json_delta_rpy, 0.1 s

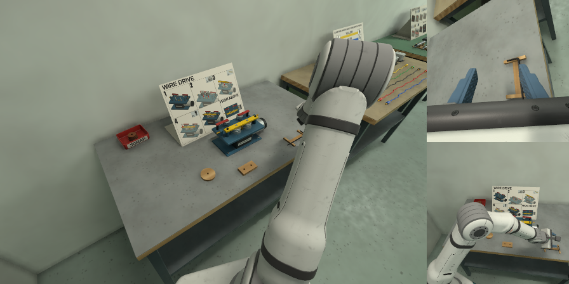R 594 -441 167, 57 -54 -62, -82 -32 -47, 60. Base. Camera 4 130 696, 71 -18 -69, -24 -97 0

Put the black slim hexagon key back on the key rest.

{"done": true}
